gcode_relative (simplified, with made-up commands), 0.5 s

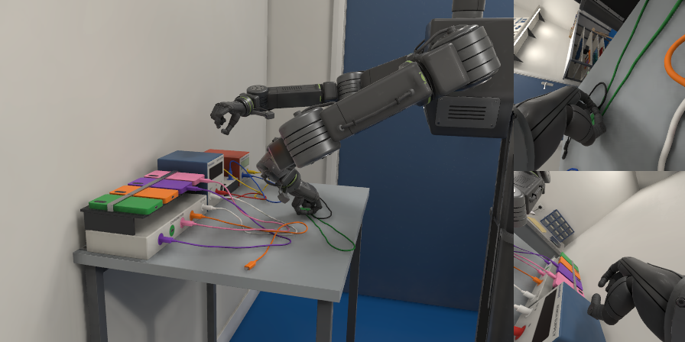R 664 -123 1030, 33 54 -77, 17 77 61, 7, tips 15 26 90, 15 53 92, 6 36 62, -9 34 55, -18 33 50. L 403 -73 821, 18 -38 -91, 87 50 -4, 0, tips 15 -41 88, 15 -52 90, 5 -37 54, -9 -35 48, -18 -35 44. Base. Camera 178 1184 1255, 27 -93 -24, -96 -28 1

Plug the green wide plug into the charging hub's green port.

T1 G91 G1 X0.1 Y-0.3 Z-0.1 A0.0 B0.0 C0.0 S6.6
T2 G91 G1 X0.4 Y0.5 Z10.9
T2 M100 (index) -0.9 0.7 0.2
T2 M100 (ring) 0.2 -1.0 0.0
